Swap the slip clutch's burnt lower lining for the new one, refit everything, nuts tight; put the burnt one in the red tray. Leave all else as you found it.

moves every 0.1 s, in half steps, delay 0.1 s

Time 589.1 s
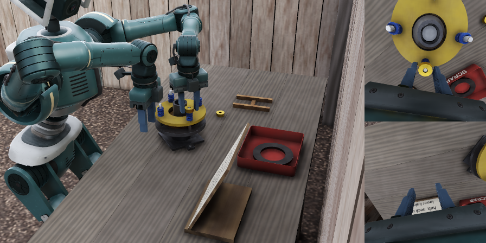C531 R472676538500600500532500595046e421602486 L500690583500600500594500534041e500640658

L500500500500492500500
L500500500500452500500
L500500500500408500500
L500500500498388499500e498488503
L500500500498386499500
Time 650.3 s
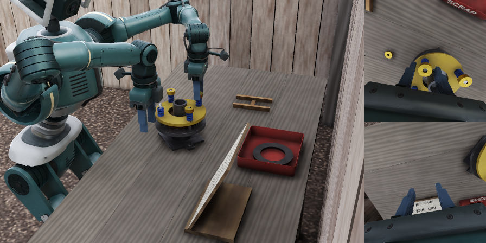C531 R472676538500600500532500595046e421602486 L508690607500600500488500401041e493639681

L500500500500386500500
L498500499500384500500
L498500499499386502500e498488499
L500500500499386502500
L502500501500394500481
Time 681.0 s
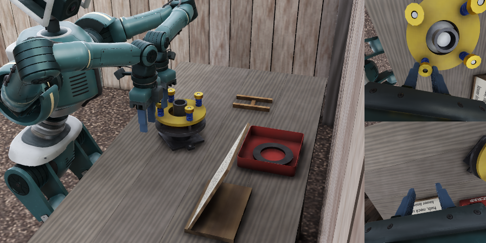C531 R472676538500600500532500595046e420603486 L476689591500600499575500434028e498633664

L500500500500548500493
L500500500500590500504
L500500500500610500500
L500500500500614500500
L500500500501614498500e502506497
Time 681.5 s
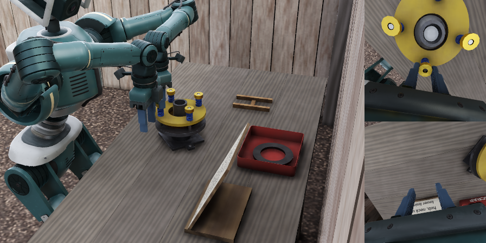C531 R472676538500600500532500595046e420603486 L476689591499600499529499404027e498636664

L500500500501614498500
L500500500500614500500
L500500500500616500500
L500500500498614499500
L500500500498614499500
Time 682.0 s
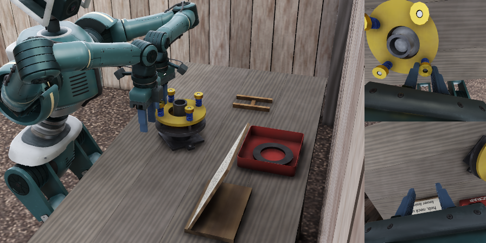C531 R472676538500600500532500595046e420603486 L476690591499600500431499428027e499639664

L500500500500614500500e501506498
L500500500500614500500
L500500500498614499500
L500500500498614499500
L498500499498614499500
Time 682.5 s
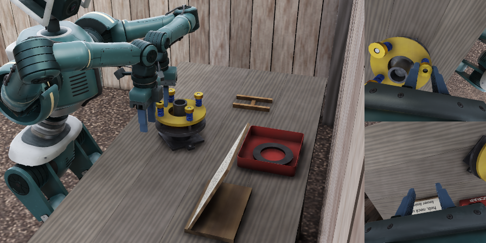C531 R472676538500600500532500595046e421602486 L477690591499600500403499524027e499642663

L498500499498614499500
L498500499498616499500e500504500
L498500499498614499500
L498500499498616499500
L498500499498614499500
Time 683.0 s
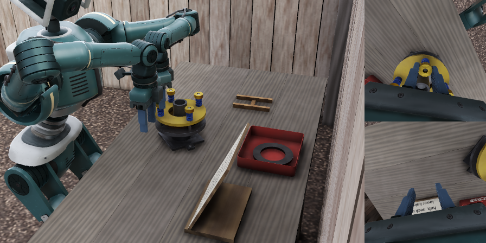C531 R472676538500600500532500595046e421603486 L477690591499600500473500596027e500645662

L498500499500614500500
L498500499500614500500
L500500500500614500500
L500500500500616500500e500504500
L500500500500616500500
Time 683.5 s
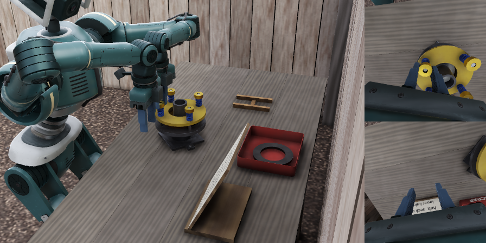C531 R472676538500600500532500595046e420603486 L477690591500600500571500571027e500649662

L500500500500606500500
L500500500500566500500
L500500500500526500500
hold
hold
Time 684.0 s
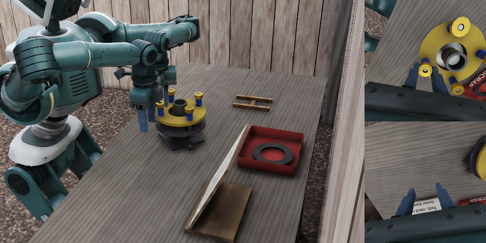C531 R472676538500600500532500595046e421602486 L477690591500600500600500506027e500650661

L500500500500500500514
hold
hold
hold
L500500500500492500500
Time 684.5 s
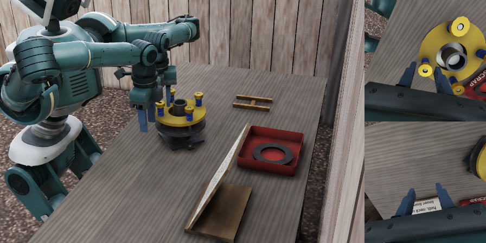C531 R472676538500600500532500595046e421602486 L477690591500600500600500505041e500650661

L500500500500452500500
L500500500500410500500
L500500500500390500500
L500500500499386502500e498486503
L500500500499386502500
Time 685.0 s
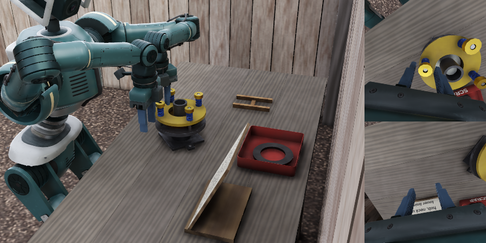C531 R472676538500600500532500595046e421602486 L477690591500600500582500557041e500649661

L500500500500386500500
L500500500500386500500
L500500500500386500500
L500500500500386500500e499488502
L500500500500386500500
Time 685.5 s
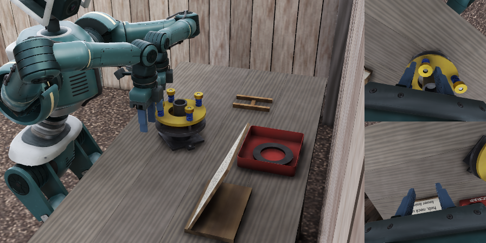C531 R472676538500600500532500595046e421602486 L476690591500600500491500600041e500647662

L500500500500386500500
L500500500500384500500
L500500500500386500500e498482503
L500500500500386500500
L500498500500386500500
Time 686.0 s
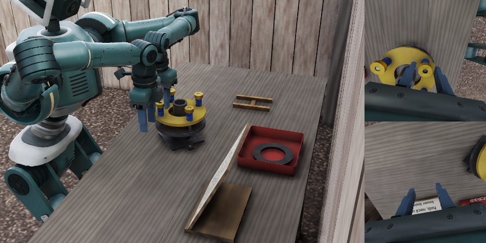C531 R472676538500600500532500595046e421603486 L476690591500600500409500541041e500643663

L500500500500386500500
L500500500500386500500
L500500500500386500500
L500500500500386500500e498482503
L500500500500386500500
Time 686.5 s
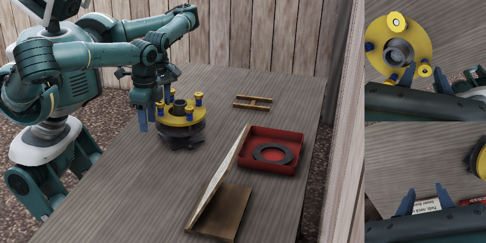C531 R472676538500600500532500595046e420603486 L476690591500600500419500441041e499640663

L500500500500386500500
L499500502500386500500
L500498500500386500500
L500500500500386500500
L500500500500386500500e496482502
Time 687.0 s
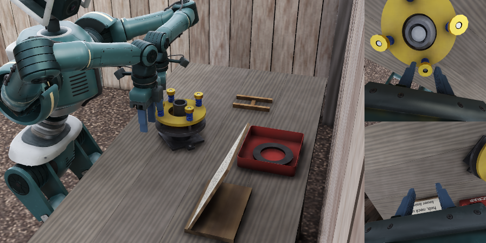C531 R472676538500600500532500595046e421602486 L476690591500600500512500401041e499637664

L500500500500394500481
L500500500500432500500
L500500500500474500500
hold
hold
